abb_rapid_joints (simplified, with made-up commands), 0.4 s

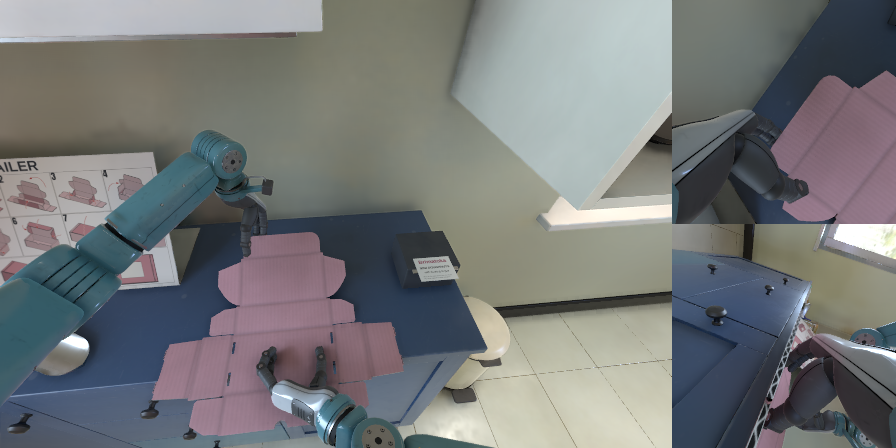R joints 34 18 -91 106 -39 -36 0, 344 125 811, 87 27 -41, -27 96 7, 72, tips 11 3 124, 19 90 125, 4 90 125. L joints 59 33 -40 81 49 -100 31, 531 268 894, -49 -4 -87, -87 -7 50, 60, tips 15 -9 124, 21 -86 125, 4 -84 125. Torso joints 301. Base. Head 10 44. Camera 151 14 1361, 71 13 -69, 18 -98 0
T_ROB_R: MoveAbsJ [33.9,17.6,-91.4,105.6,-39.3,-36.3,-0.4], v10, fine, tool0;
T_ROB_R: g_MoveTo 72.1;
T_ROB_R: Set_thumb [11.1,3.1,124.2];
T_ROB_R: Set_index [18.7,90.0,124.9];
T_ROB_R: Set_middle [4.2,90.4,124.9];
T_ROB_L: MoveAbsJ [58.7,33.3,-40.3,80.7,49.2,-100.2,31.2], v10, fine, tool0;
T_ROB_L: g_MoveTo 60.4;
T_ROB_L: Set_thumb [15.5,-9.3,124.3];
T_ROB_L: Set_index [20.9,-85.6,125.2];
T_ROB_L: Set_middle [4.2,-83.9,124.9];
Set_torso [301.2];
Set_base [0.0,0.0,0.0];
Set_head [10.1,43.9];

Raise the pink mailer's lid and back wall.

T_ROB_R: MoveAbsJ [34.1,17.5,-91.7,104.4,-38.3,-36.0,-0.3], v20, fine, tool0;
T_ROB_R: g_MoveTo 71.7;
T_ROB_R: Set_thumb [25.3,4.2,124.3];
T_ROB_R: Set_index [25.8,90.9,125.4];
T_ROB_R: Set_middle [4.2,90.6,124.9];
T_ROB_L: MoveAbsJ [58.6,45.1,-39.4,105.7,60.7,-103.0,28.9], v300, fine, tool0;
T_ROB_L: g_MoveTo 59.3;
T_ROB_L: Set_thumb [15.5,-9.4,124.3];
T_ROB_L: Set_index [21.9,-83.6,125.2];
T_ROB_L: Set_middle [4.2,-83.9,124.8];
Set_base [0.0,-0.1,0.0];
